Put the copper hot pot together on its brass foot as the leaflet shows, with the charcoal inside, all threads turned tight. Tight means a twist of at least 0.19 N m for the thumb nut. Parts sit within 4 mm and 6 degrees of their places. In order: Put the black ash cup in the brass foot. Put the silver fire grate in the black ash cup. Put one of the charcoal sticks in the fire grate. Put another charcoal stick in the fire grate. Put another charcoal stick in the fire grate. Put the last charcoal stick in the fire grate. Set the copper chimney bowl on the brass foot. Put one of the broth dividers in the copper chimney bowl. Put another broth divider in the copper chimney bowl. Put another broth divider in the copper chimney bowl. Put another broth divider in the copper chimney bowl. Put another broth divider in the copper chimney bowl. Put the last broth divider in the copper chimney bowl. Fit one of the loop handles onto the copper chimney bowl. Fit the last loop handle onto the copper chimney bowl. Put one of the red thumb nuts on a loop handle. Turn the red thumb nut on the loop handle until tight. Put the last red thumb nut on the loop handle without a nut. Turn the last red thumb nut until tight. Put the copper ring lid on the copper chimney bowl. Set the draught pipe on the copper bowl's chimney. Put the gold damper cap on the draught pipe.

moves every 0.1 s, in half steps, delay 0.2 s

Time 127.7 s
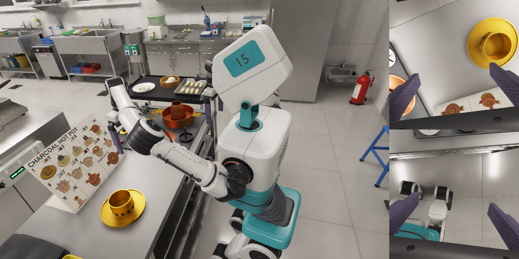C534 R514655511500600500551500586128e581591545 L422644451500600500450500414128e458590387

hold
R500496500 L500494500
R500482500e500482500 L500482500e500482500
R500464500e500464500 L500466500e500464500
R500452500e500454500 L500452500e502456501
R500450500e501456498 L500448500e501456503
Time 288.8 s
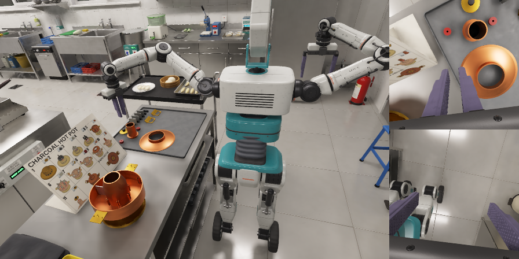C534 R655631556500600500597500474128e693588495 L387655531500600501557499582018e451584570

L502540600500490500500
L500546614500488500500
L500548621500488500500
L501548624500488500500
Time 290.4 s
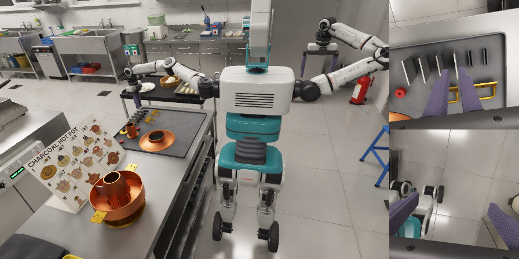C534 R655631556500600500597500474128e693588495 L387689615500600499531501595018e457612589

hold
L497514501
L497528501
L497540501
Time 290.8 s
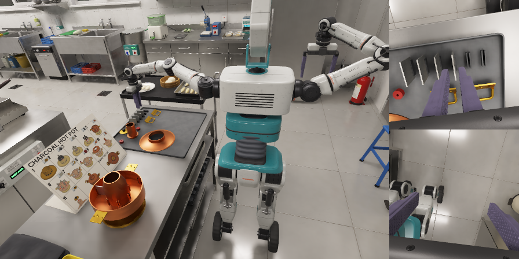C534 R655631556500600500597500474128e693588495 L387689615500600499531501595018e457612589

L499542502
L499536502
L500526500
L500512500
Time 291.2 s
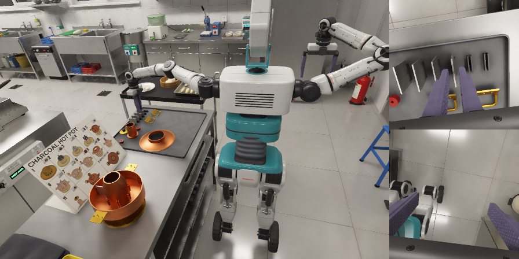C534 R655631556500600500597500474128e693588495 L386696616500600499531501595018e456616589

hold
L500500500
L500500500502500501482
hold
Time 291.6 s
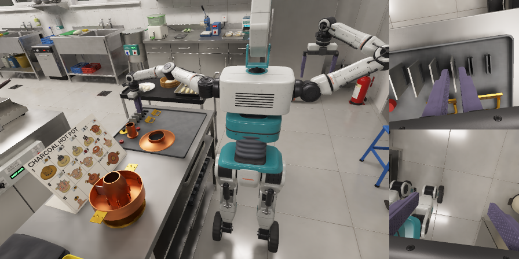C534 R655631556500600500597500474128e693588495 L387700616500600499531501595018e455618589

hold
hold
hold
hold
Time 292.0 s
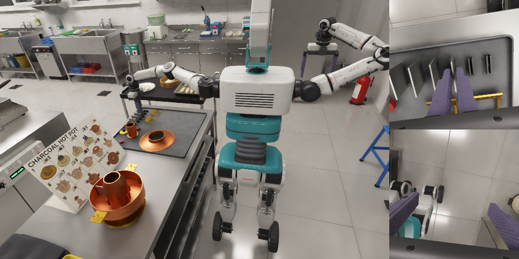C534 R655631556500600500597500474128e693588495 L387700615499600500531500595002e456618589

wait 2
L500482500
L500460500
L501438491498498499500
L501424477498496499500
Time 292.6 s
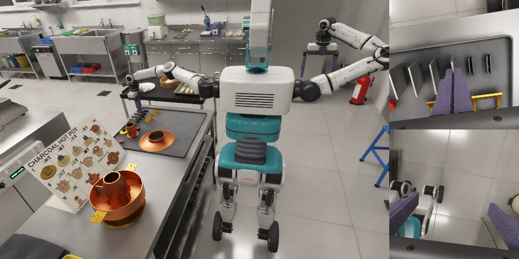C534 R655631556500600500597500474128e693588495 L386698616499600500531500595002e456617589

L501420445500488500500
L503422417500480500500
L502426400498476499500
L503426396498476499500
